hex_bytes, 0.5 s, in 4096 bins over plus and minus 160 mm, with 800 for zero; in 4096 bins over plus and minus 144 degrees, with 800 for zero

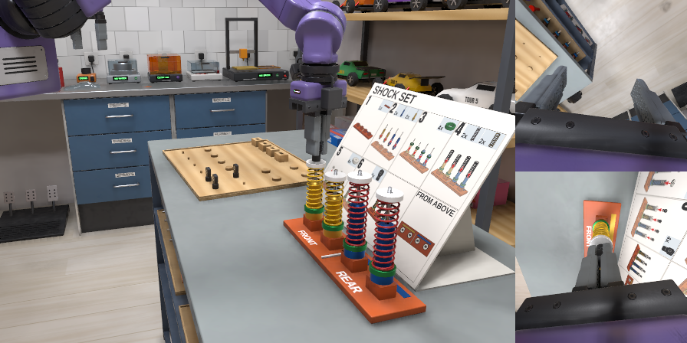R 109 224 824, 0 100 0, 84 0 54, 8. L -495 67 1401, 0 100 0, -86 0 50, 94. Base. Camera 1220, 0 31 95, 100 0 0

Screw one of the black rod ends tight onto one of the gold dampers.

7FB7F48028018008A0FFB800800800800800800000800800800
